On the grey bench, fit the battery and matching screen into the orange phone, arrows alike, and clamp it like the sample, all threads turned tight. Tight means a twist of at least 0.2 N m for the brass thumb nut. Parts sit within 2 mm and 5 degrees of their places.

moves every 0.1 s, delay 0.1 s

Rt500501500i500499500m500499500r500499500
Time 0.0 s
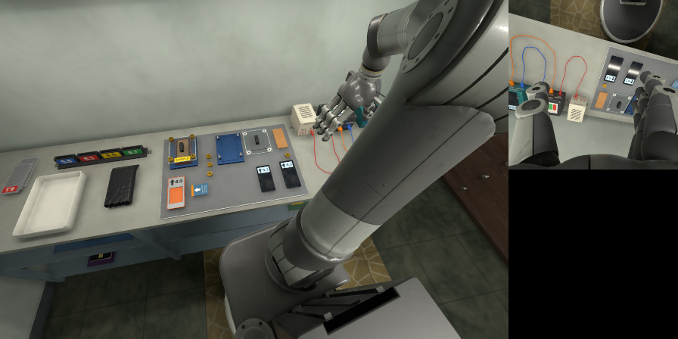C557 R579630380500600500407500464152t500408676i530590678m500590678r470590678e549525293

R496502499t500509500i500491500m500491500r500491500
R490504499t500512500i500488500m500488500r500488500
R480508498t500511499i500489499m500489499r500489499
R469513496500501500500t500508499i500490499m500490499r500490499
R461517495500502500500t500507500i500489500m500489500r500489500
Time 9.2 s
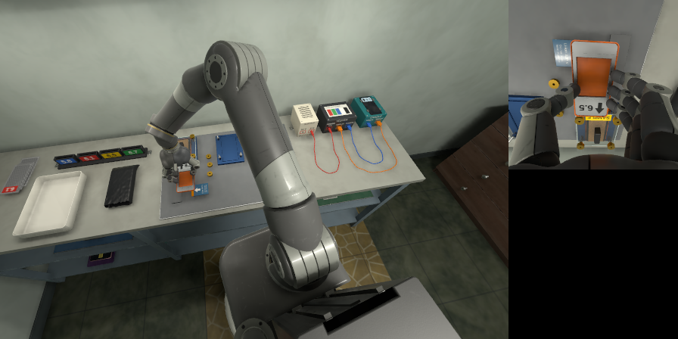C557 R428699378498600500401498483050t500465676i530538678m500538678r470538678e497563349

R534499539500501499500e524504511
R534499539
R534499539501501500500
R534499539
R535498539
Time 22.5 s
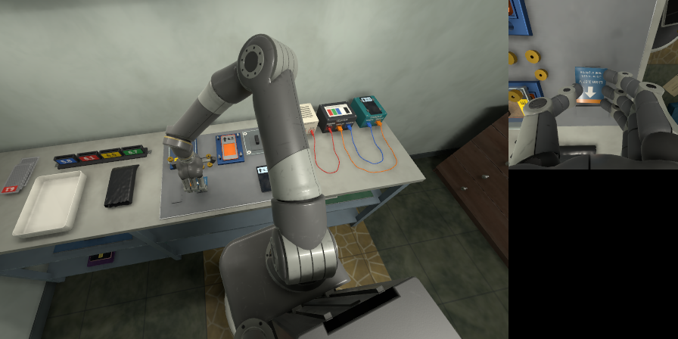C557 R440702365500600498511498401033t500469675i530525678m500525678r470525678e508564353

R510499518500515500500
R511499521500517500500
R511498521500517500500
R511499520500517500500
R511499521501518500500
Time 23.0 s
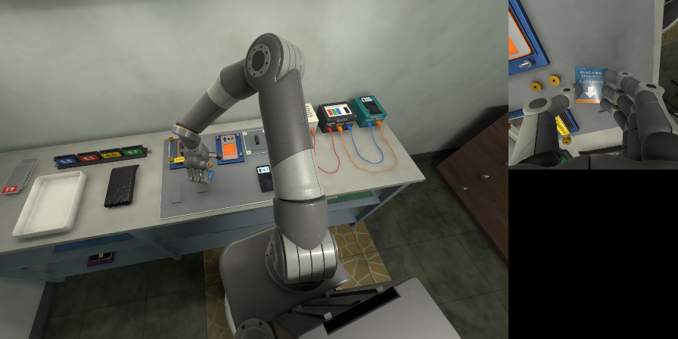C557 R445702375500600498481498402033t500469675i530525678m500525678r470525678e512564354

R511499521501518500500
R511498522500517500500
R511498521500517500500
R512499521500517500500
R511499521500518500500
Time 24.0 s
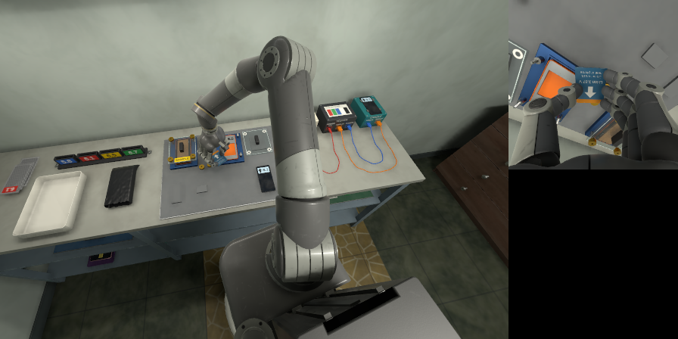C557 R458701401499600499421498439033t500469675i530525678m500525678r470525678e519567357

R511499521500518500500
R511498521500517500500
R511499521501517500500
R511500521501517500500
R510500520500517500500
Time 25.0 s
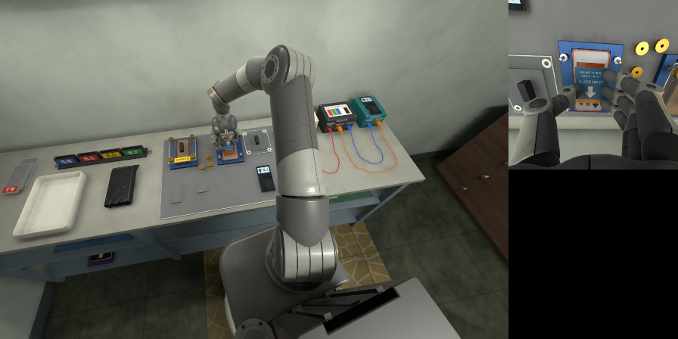C557 R468702420498600499401498484033t500469675i530525678m500525678r470525678e520572360

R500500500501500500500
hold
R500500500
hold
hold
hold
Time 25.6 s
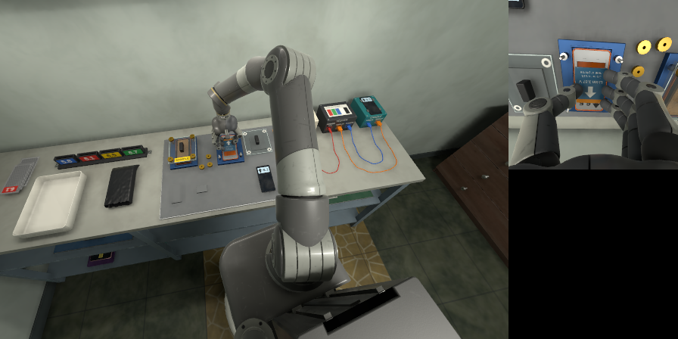C557 R468702420498600500401498484033t500469675i530525678m500525678r470525678e520572360

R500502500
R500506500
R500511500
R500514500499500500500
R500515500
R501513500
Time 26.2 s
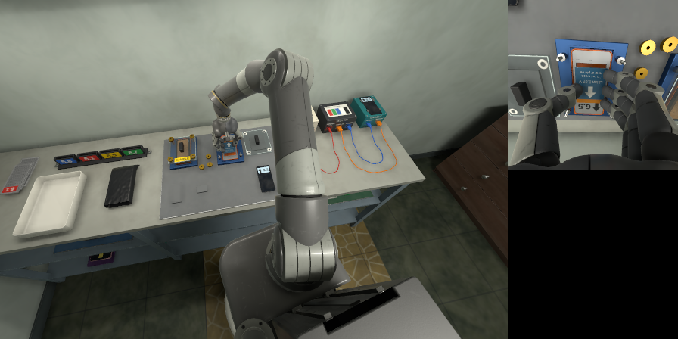C557 R468707420498600500401498484033t500469675i530525678m500525678r470525678e520576362

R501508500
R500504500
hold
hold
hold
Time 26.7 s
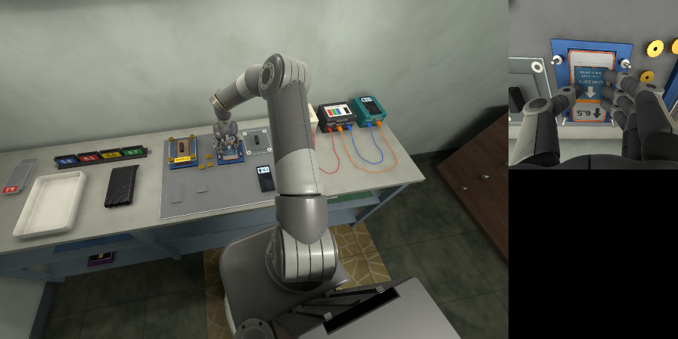C557 R469711420498600499401498484033t500469675i530525678m500525678r470525678e519578363

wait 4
R500500500t500506498i500497499m500497499r500497499
Rt500502500i500502500m500502500r500502500
Rt500497500i500507500m500507500r500507500
Rt500495500i500508500m500508500r500508500
hold
Rt500495500r500504500
Rt500496501
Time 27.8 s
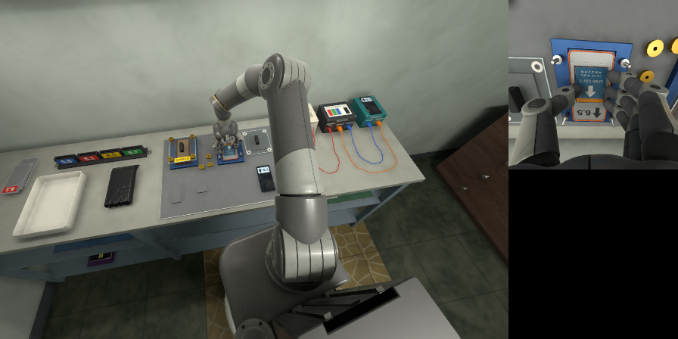C557 R468711420498600499401498484042t500467675i530532678m500532678r470532678e519578363

Rt500498501i500502501m500502501r500503501
R500498499
R500495499m500502501
R500490500i500501500m500501500
R500484501r500500499
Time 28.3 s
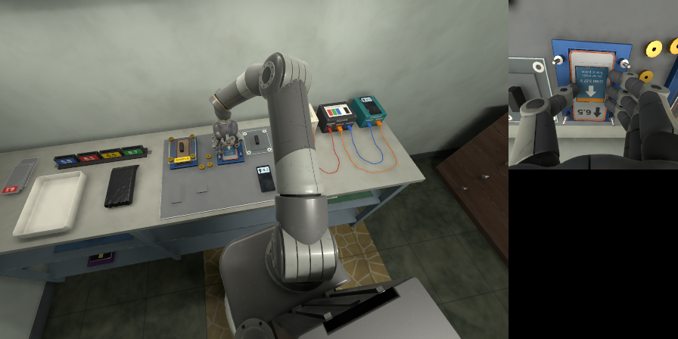C557 R469710420498600499401498484048t500463676i530534679m500534679r470535678e519577362

R500482500r500499500
R500483500i500499500r500499500
R500488500
hold
R500499500
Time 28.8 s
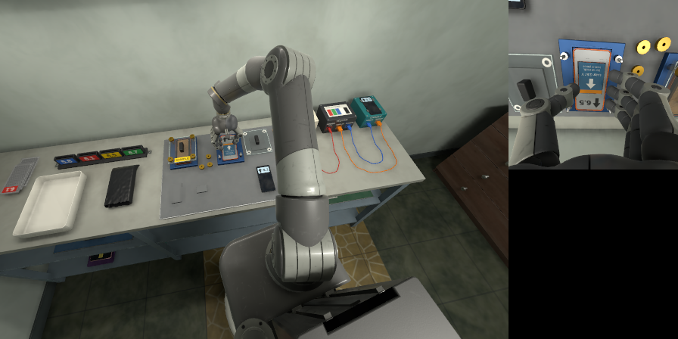C557 R469701420498600500401498484048t500463676i530534678m500535678r470534678e520572360

hold
hold
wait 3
R506500497t500494500i500507500m500506500r500507500
R513500493
R524500489t500494500
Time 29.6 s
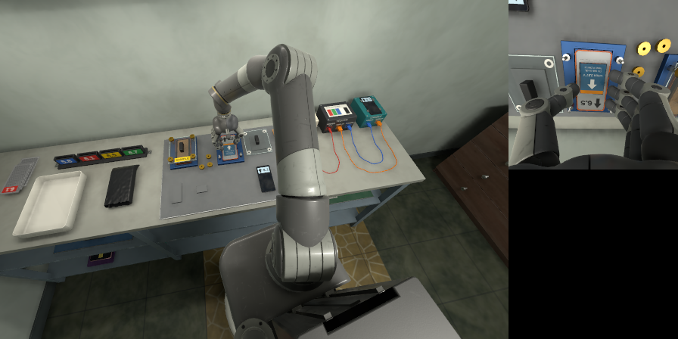C557 R470701419498600499401498484053t500461676i530537678m500537678r470537678e521572360

R532500486m500503500e523487493
R539500482e527484490
R544501479m500501500e527483488
R546501478500499499500e527483486
R546500478
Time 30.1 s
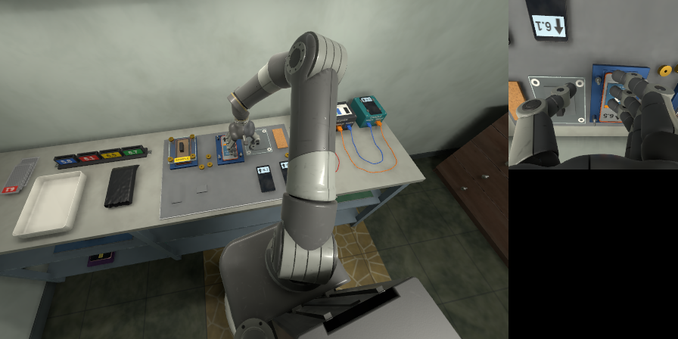C557 R493701408499600500401499484061t500457676i530540678m500541678r470541678e536562353

R546500479
R547501479
R547501478
R546501478
R546501479
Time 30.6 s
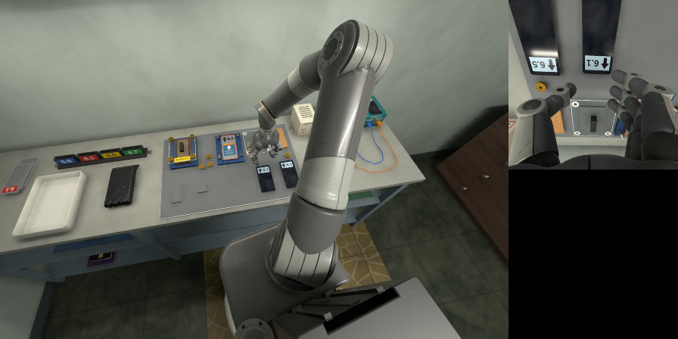C557 R516702397499600500401499483061t500457676i530540678m500541678r470541678e547555346

R546501479
R545502479
R542504480
R533508485500499500500
R522510490
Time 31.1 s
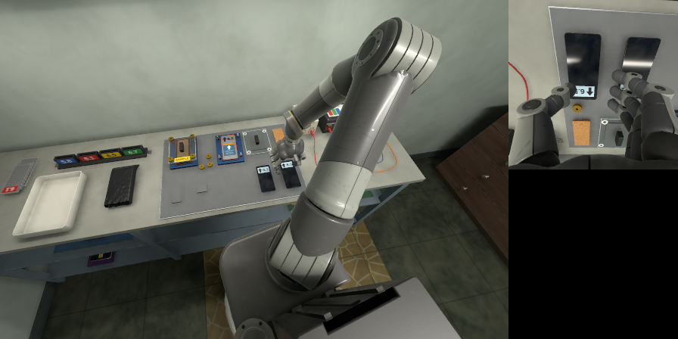C557 R540703386499600500401499483061t500457676i530540678m500541678r470541678e560551337

R511510494
R503508498
hold
R499500501500500499500
hold
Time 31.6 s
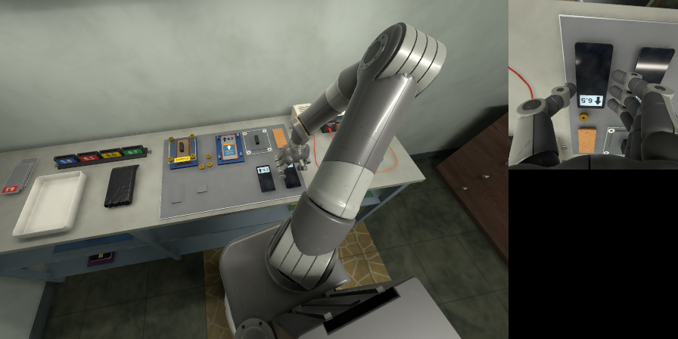C557 R545707384499600500402499482061t500457676i530540678m500541678r470541678e563553337

R500500500
hold
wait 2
R500503500
R500507500
R500512500
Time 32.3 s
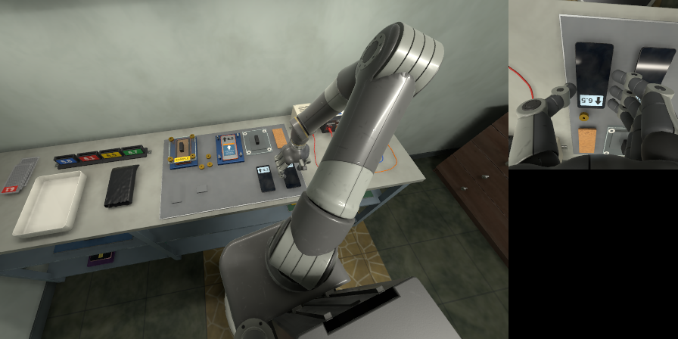C557 R545708384499600500402499482061t500457676i530540678m500541678r470541678e563554338

R500514500
R500512500
R501508500
R500504500
hold
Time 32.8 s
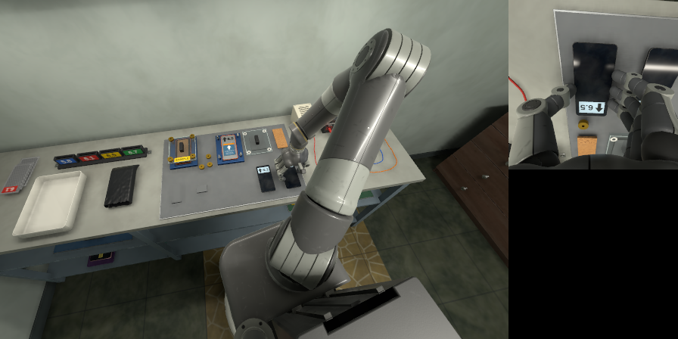C557 R545714384499600500402499482061t500457676i530540678m500541678r470541678e562557341

hold
Rm500495500r500495500
hold
Rm500495500r500499500
Rt500504499i500498499m500499499r500499499
Rt500507499i500496499m500498499r500498499
Rt500508498i500496499r500497499
Rt500507499i500496500m500497500r500496500
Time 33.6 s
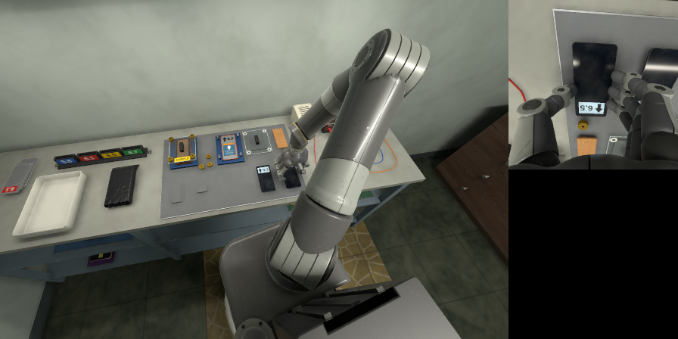C557 R545714384499600500402499482055t500460675i530538678m500538678r470538678e562557342

Rt500507499i500496500m500496500r500496500
R500500500t500507500i500495500m500495500r500495500
R500498500t500507500i500495500m500495500r500495500
R501495500t500506499
R500492500m500496499r500496499
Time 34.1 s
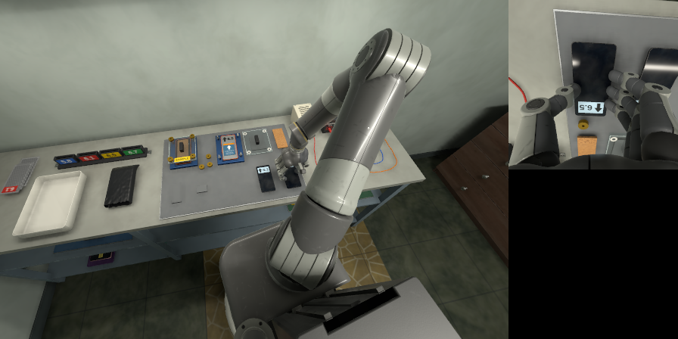C557 R545713384499600500402499482046t500465675i530534678m500534678r470534678e562556341

R499489500
R500486500
R500485500
R500485499
R500488500
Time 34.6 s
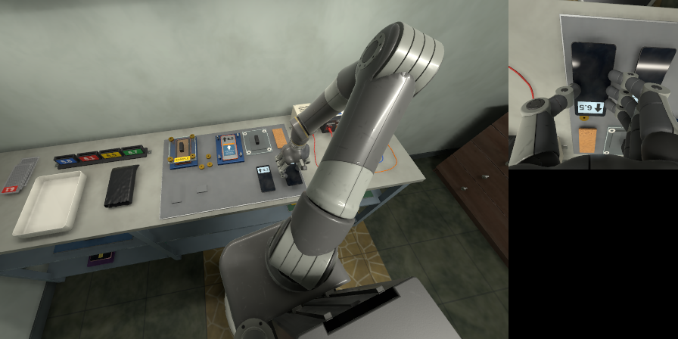C557 R545706384499600500402499482046t500465675i530534678m500534678r470534678e562552337

R500491500
R500494500
hold
hold
hold
R494500503
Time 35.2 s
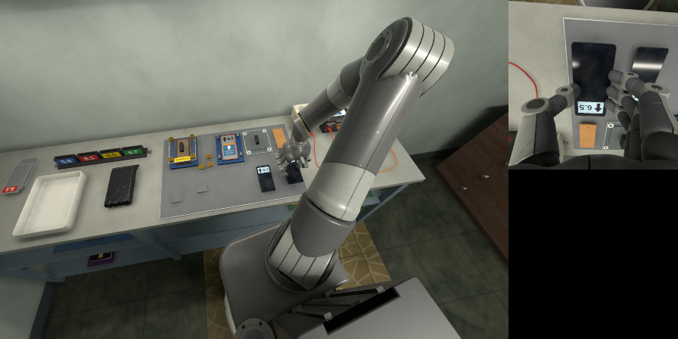C557 R545703384499600500402499482046t500465675i530534678m500534678r470534678e563550334

R487499507
R477499512500501500500
R469499516
R461498520e484508515
R456498522e482509517
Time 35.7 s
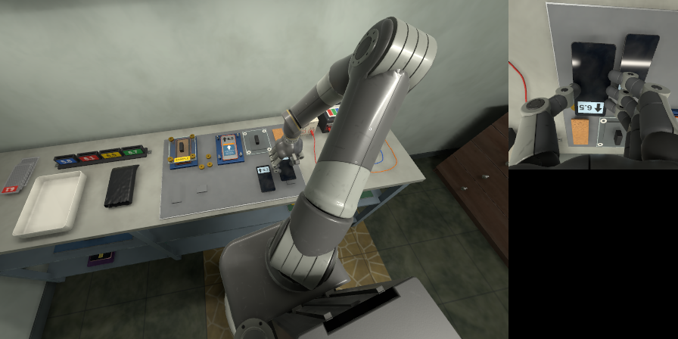C557 R533702390499600500401499483046t500465675i530534678m500534678r470534678e556552340

R455498523
R455498523
R454498523
R454498523
R455498523500501501500
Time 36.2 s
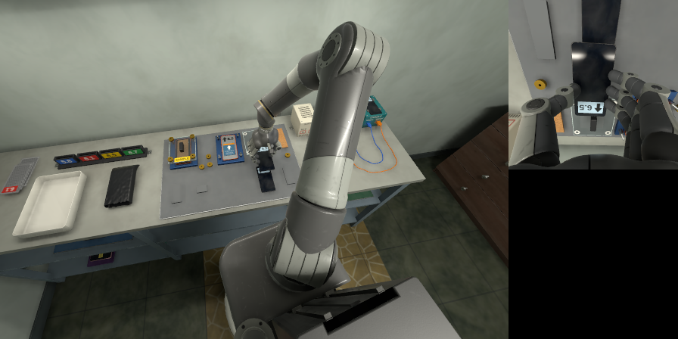C557 R511701402499600500401499483046t500465675i530534678m500534678r470534678e546557348

R455498523
R455498523
R455498523501500500500
R456498523
R458499521
